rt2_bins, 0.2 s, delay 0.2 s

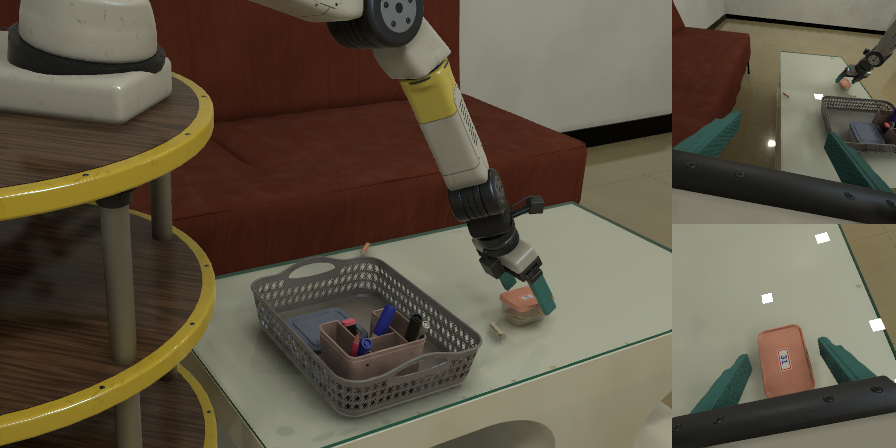R 583 -671 45, 41 -41 -82, -71 -71 0, 88. L 444 55 317, 56 -69 -46, -80 -59 -10, 110. Camera -765 -607 741, 89 19 -41, 23 -97 5

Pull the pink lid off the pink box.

0 128 128 128 128 128 128 146 128 128 128 128 128 128 0
